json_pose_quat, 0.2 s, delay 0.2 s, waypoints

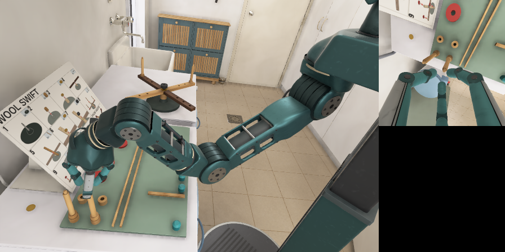R 337 544 167, 12 19 -98, -83 -52 -20, 25, tips 0 -21 152, 18 10 153, -18 10 152. Base. Camera -50 642 621, 54 -61 -58, -69 -72 12
{"arm": {"position": [0.337, 0.544, 0.167], "rotation": [0.111, -0.873, 0.476, -0.007], "gripper": 0.025, "thumb": [0.000, -0.021, 0.152], "index": [0.018, 0.010, 0.153], "middle": [-0.018, 0.010, 0.152]}, "base": [0.000, 0.000, 0.000]}

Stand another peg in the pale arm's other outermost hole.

{"arm": {"position": [0.337, 0.544, 0.117], "gripper": 0.022, "thumb": [0.000, -0.019, 0.152], "index": [0.015, 0.009, 0.153], "middle": [-0.016, 0.009, 0.152]}, "base": [0.000, 0.000, 0.001]}
